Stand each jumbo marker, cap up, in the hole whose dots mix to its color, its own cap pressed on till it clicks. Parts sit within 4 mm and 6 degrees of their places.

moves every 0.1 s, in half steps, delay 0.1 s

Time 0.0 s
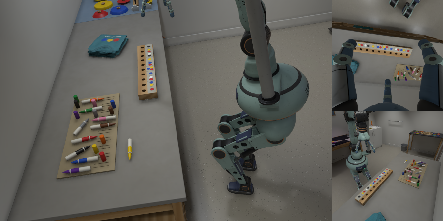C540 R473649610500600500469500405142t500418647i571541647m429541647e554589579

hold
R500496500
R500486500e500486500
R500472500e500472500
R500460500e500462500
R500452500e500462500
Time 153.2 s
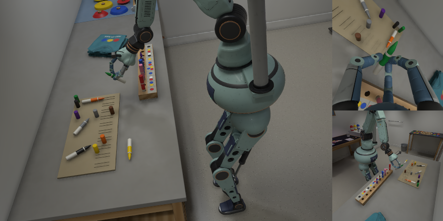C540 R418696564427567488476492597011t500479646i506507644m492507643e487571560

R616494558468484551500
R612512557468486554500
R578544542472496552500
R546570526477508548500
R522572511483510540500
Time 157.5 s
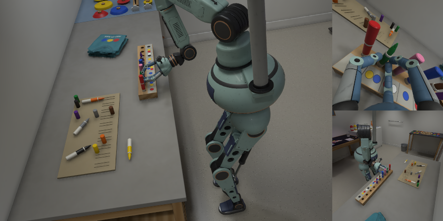C540 R443717576408532476475500597015t500477647i507509644m491508643e478614603

R501492498t500497500i513504502m487505503
R507482500503496500500t500501500m487504503
R516468505507492500500i504501501m490503502
R527448510518482499500i502500501m498501501
R535432510530470497500m501500500
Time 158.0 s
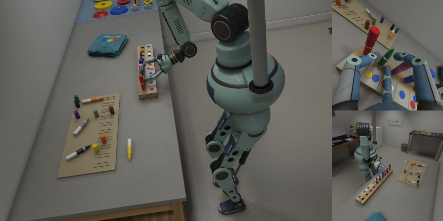C540 R445712577410534473471497596036t500474647i521513646m476513646e484604603

R536422509538462495500
R526424504544458495500
R491440496548464493500
R455460487553472492500
R430486481559480491500
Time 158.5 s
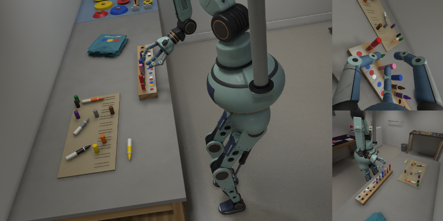C540 R449695577423552463442466574035t500474647i522513647m477513646e497574585

R419506478560484492500
R418518480557484490500
R418522480555482488500
R420524481554480487500
R420526481552480486500
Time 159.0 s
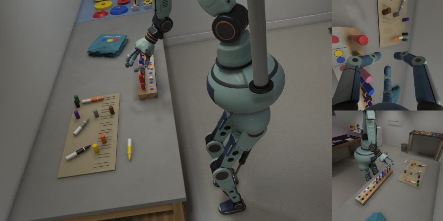C540 R428698573434573484427442537035t500474647i522513647m477513646e490570564

R420528481549480484500
R424528482546478481500
R427528484540478479500
R432526488534478480500
R433526486528476478500
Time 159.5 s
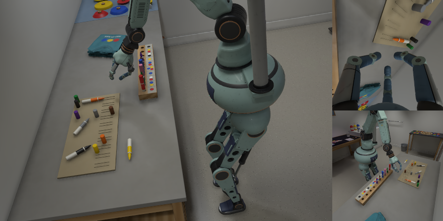C540 R408706569449586505414449497035t500474647i522513647m477513646e479577553

R427528484524470473500
R422530488520466470500
R418534490512460469500
R421538489502458470500
R424542489498454469500
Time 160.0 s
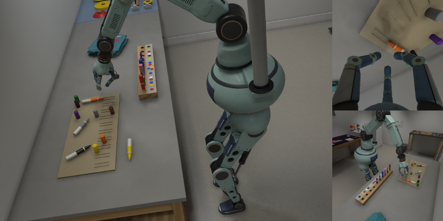C540 R388714565471595508411476462035t500474647i522513647m477513646e465595551

R444540492496460475500
R471536496496470482500
R490524500497482490500
R498512503498492496500
hold
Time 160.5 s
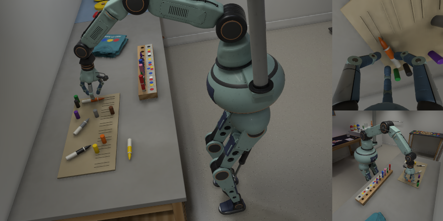C540 R379724563488599498422490439035t500474647i522513647m477513646e457612553

hold
R500500500
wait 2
R500510500500502500500
R501520498
R501524498500502500500
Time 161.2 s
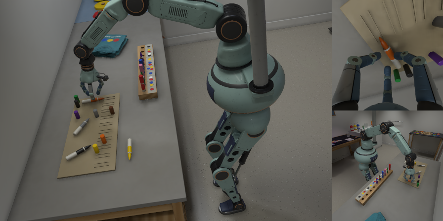C540 R379725563488599498421489439035t500475647i522513647m477513646e456613553

R500518500
R500510500
R500506500t500506500i495497500m505497500
Rt500510500m509495500
R500502500t500505500
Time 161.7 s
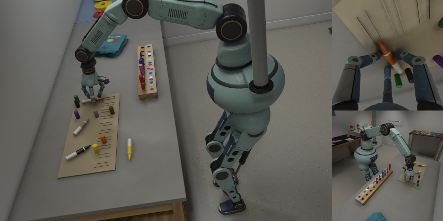C540 R379729563488599498421489440030t500477647i520512647m479512646e456615553

R500502500t500505500i495497500m504497500
R500504500t500502499i496498498m501499499
Rt500506498i492495496m505498497
Rt500508496i488493494m510496495
Rt500509496i488492494m511496495
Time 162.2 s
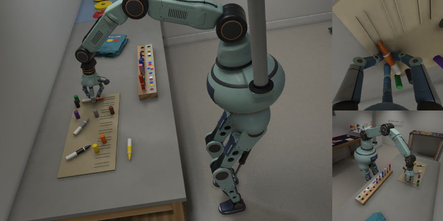C540 R379729563488599498421489440020t500483646i517510647m484508646e456615553

Rt500507497i489492494m508498497
Rt500507497i488492494m506500498
Rt500504498i492493496m502503500
Rt500505498i491492495m503503500
Rt500506497i489491494m505502499
R500498500t500507497i487490493m506502498
R502484501
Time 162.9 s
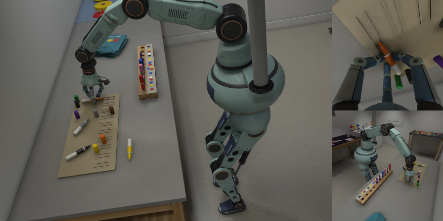C540 R379729563488599498421489440017t500485646i518510647m488506644e456615553

R504468508497504500500t500505498i490491494m504503499
R516452526488516496500
R526444546479528492500m504503499
R536450563468538489500i488489493m505503499
R541462572462544487500t501506497i487489492m506503498
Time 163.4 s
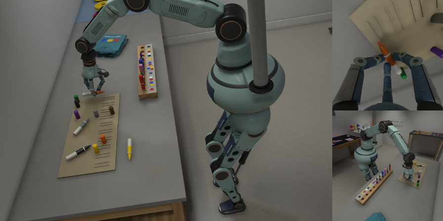C540 R383718570490599489412486454017t500485646i518510647m488506644e460607562

R542470575461546486500i487489493
R542474575459548485500i487493494m507497497
R545480575458546487500t500505498i489494495m505497498
R545482577457546488500t500504498i490494495m504498498
R547484579458546489500t500502499i491494496m503501499
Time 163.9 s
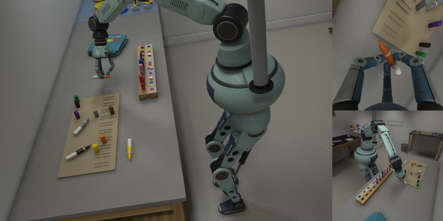C540 R395710589489589457401488500015t500486645i518511647m488504644e467608582

R548486577458546489500t500503499m504502499
R548486577458546489500i490492495
R548488577457546488500m505502498
R548488577457546491500t500504498
R549490575457544491500i489492494m506502498
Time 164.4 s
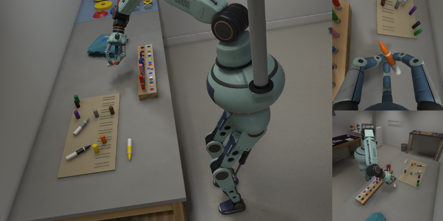C540 R408706609472569433410507544015t500486645i518511647m488504644e477615602

R549492573457544491500t500505498i488491494
R549494575457546491500t500505497i487491493m507501497
R547494574457544491500
R549494575456544493500
R549494575456546493500i488491493
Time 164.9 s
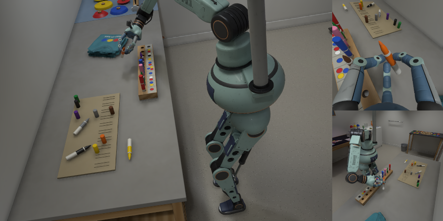C540 R420703629447543427436537568015t500486644i518511647m489504644e490623617

R549496573457544491500t500503499i490492495m505503499
R550498571456544493500t500502500i491493496m504504500
R549500573456546493500i491492495
R547506571456544493500t500502499m504504499
R545512567458542494500t500503498
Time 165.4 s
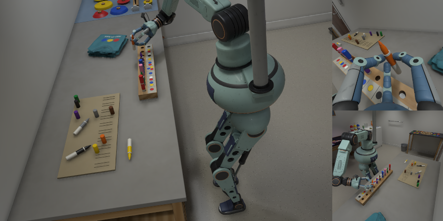C540 R433701649421520442469569566016t500486645i519511647m489505644e504630627

R529524541466532495500i489492494m505502498
R513530517476524495500t500504498i488494495m504499498
R502522501
R498508499497504500500m504499498
hold
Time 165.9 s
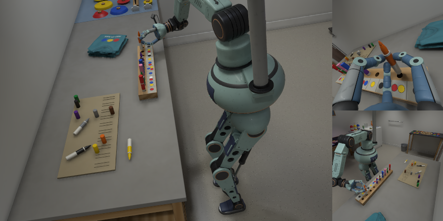C540 R438706657410511458485583553015t500486645i518511647m488504644e508633629

R501500498500500500500
Ri490492495m505501498
hold
hold
R500502500503500500500
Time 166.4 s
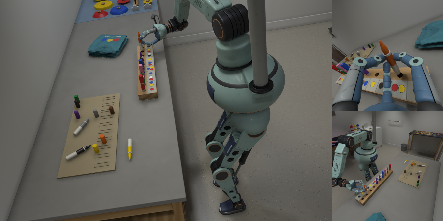C540 R438706657410511458485583553015t500486645i518511647m488504644e508633629

R502506501
R504508501506500499500
R506510499507500500500i490491495m506502498
R503510500
R500508500
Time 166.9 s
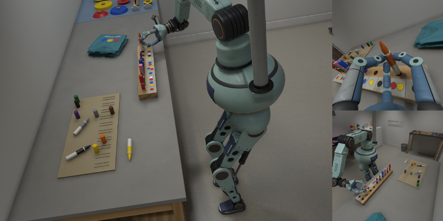C540 R439708657410513458485581557015t500486645i518511647m489504644e509634630

R498506499
R498504496t500502499i491493495m503503499
R498506499
R500506500
R500508500
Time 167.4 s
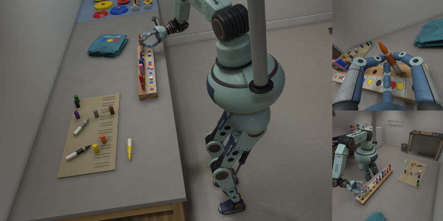C540 R439710657410513458485581557016t500486645i519510647m489505643e508635630

R500510500
R500512500
R500500500t500505498i487495495m506502499
Ri485496494m505499498
hold
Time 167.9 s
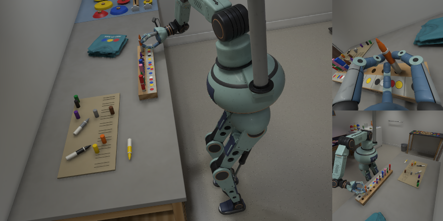C540 R439711657410513458485581557016t500486645i520508647m488506644e508636630

Rt500504498m506498497
hold
Ri488493494m506501498
R500500500501500498500t500502499i489493495m504503499
R502508501507500490500t500501500i491493496m502504500
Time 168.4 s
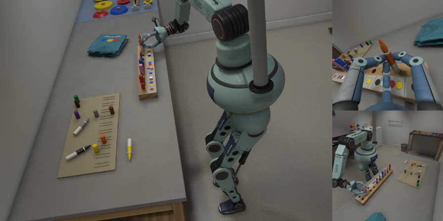C540 R439711657410513458485581557014t500487644i519510647m489503643e508635630

R503518500511498481500m503505500
R503522500513498475500
R500522500512500477500t500502499
R500514500507500483500
Ri489496495m503500498
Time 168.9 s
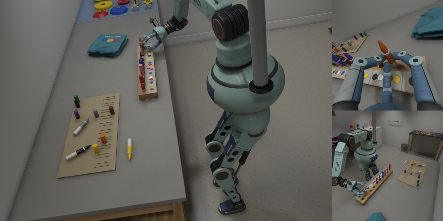C540 R439716657414532460499577564015t500486645i519509647m489505644e507629628

hold
Rt500502499i492498497m502498499
Rt500502500i494498498m500499501
Rt500499500i498499499m497501502
R498498499t500493501i504502500m491505503
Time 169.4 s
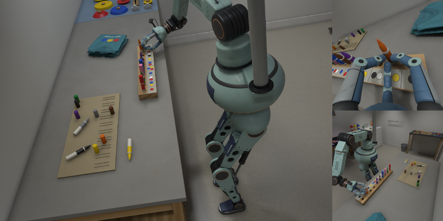C540 R439716657415533460500576565010t500487645i513508645m491505643e507629628

R498496499t500488501i508504501m488507503
Rt500489502i509504502m489506503
R500498500
R500494500i503502501m497502501
R501482498500500497500i501501500m498502500
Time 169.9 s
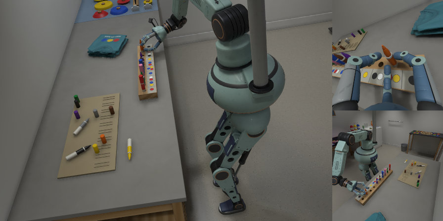C540 R439715657415534460500576564033t500475647i522512647m479512647e507628628

R501468498501502496500
R489450485501502486500
R472440464499504474500
R447444437500504466500
R428460415501504461500t500502500i498499500m502499500
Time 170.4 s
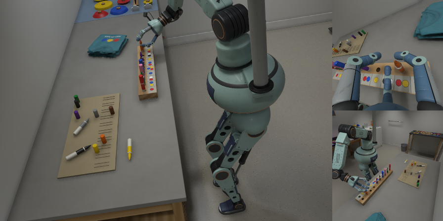C540 R433703650421548462515575564035t500475647i522513646m478513647e502608619

R416474404501504461500t500504499i496498499m504498499
R416486401503506462500t500502500i498499500m502499500
R416492401503508465500t500503499i497498499m503498499
R416496404503508465500t500499500i500500501m500500501
R415500403504508468500
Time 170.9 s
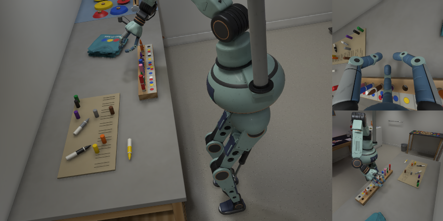C540 R411700624439573468544564563028t500478646i519511646m481511646e486592596

R416504404506508472500
R415504403507510473500
R416506404508512476500
R415510403507512480500
R413512402506514482500
